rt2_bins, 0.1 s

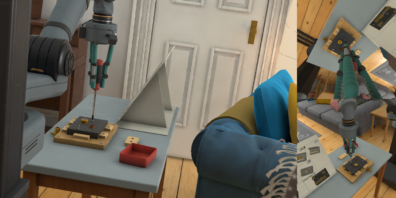R 660 -88 172, -1 0 -100, 99 -17 0, 28. Camera -883 -416 529, 97 9 -24, 13 -98 12

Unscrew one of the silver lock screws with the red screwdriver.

0 128 128 128 128 128 82 255
